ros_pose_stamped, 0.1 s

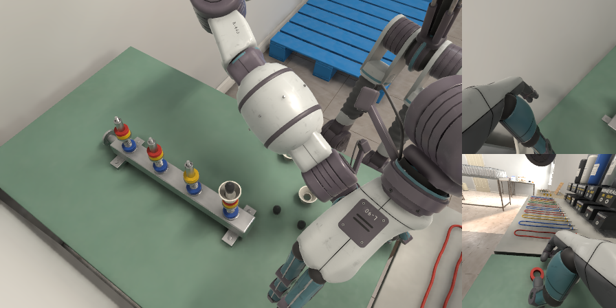R 432 251 20, -42 0 -91, 0 100 0, 24, tips 24 27 133, 25 90 135, 9 55 93. L 729 242 323, 0 0 -100, -100 0 0, 119, tips 21 13 152, 30 -130 154, 6 -130 154. Base. Camera 900 271 794, -35 -43 -83, -77 64 -2
right_pose: {position: {x: 0.4323, y: 0.2508, z: 0.0201}, orientation: {x: 0.001, y: -0.977, z: 0.000, w: 0.214}}
right_gripper: {position: 0.0244}
right_thumb: {thumb_x: 0.0244, thumb_y: 0.0274, thumb_z: 0.1332}
right_index: {index_x: 0.0249, index_y: 0.0897, index_z: 0.1354}
right_middle: {middle_x: 0.0089, middle_y: 0.0548, middle_z: 0.0927}
left_pose: {position: {x: 0.7294, y: 0.2420, z: 0.3227}, orientation: {x: 0.707, y: -0.707, z: 0.000, w: 0.000}}
left_gripper: {position: 0.1190}
left_thumb: {thumb_x: 0.0213, thumb_y: 0.0135, thumb_z: 0.1519}
left_index: {index_x: 0.0300, index_y: -0.1296, index_z: 0.1536}
left_middle: {middle_x: 0.0058, middle_y: -0.1301, middle_z: 0.1545}
base: {forward: 0.0000, left: 0.0000, turn_left: 0.000}

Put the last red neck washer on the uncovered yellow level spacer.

right_pose: {position: {x: 0.4259, y: 0.2511, z: 0.0051}, orientation: {x: 0.002, y: -0.977, z: -0.001, w: 0.214}}
right_gripper: {position: 0.0192}
right_thumb: {thumb_x: 0.0244, thumb_y: 0.0308, thumb_z: 0.1332}
right_index: {index_x: 0.0259, index_y: 0.0847, index_z: 0.1354}
right_middle: {middle_x: 0.0089, middle_y: 0.0549, middle_z: 0.0919}
left_pose: {position: {x: 0.7294, y: 0.2419, z: 0.3226}, orientation: {x: 0.707, y: -0.707, z: 0.000, w: 0.000}}
base: {forward: -0.0001, left: -0.0001, turn_left: 0.000}
